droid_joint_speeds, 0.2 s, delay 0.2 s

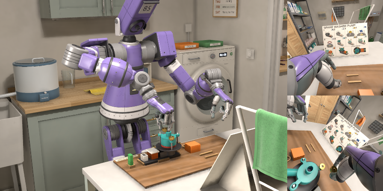R joints 112 43 -120 109 60 -41 57, 487 -103 170, 1 1 -100, 90 44 1, 11, tips 15 29 124, 15 64 125, 7 45 63, -10 43 56. L joints 27 30 -7 115 35 -81 45, 484 193 163, 11 -46 -88, -97 -25 0, 23, tips 15 -20 125, 15 -73 126, 7 -43 74, -10 -40 66. Torso joints 535. Base. Camera 1665 -889 665, -84 49 -24, 51 86 -3

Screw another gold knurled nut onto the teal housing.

[0.06, 0.08, -0.09, 0.25, 0.26, 0.23, -0.67, 1.00, 0.000, 0.000, 0.000, 0.000, 0.000, 0.000, 0.000, 0.000, 0.000, 0.000, 0.000, 0.000, 0.00, 0.00, 0.00, 0.00, 0.00, 0.00, 0.00, 0.76, 0.000, 0.000, 0.000, 0.000, 0.000, 0.000, 0.000, 0.000, 0.000, 0.000, 0.000, 0.000, 0.000, 0.000, 0.000, 0.00]
